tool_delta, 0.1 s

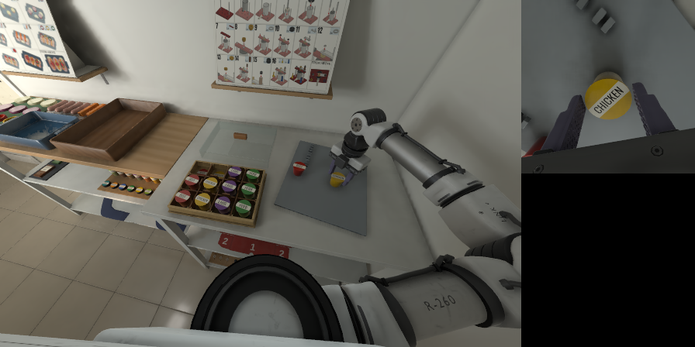R 283 482 404, 0 100 0, 56 0 -83, 54. Base. Camera 534, 0 76 65, 100 0 0

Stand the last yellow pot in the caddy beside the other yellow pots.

R500500500500500500492
